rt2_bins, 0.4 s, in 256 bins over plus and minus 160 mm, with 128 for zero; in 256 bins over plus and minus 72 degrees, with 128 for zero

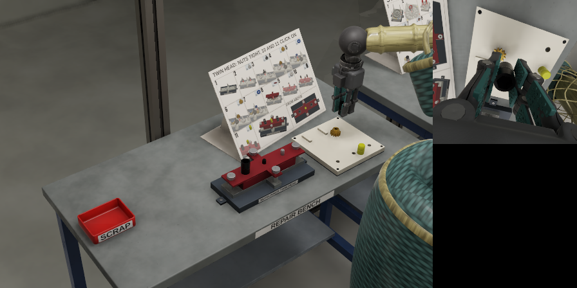R 598 -424 131, 0 1 -100, -99 11 0, 23. Base. Camera -318 967 1211, 59 -54 -60, -68 -73 0

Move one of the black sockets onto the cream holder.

0 125 98 81 128 128 128 254 128 128 128
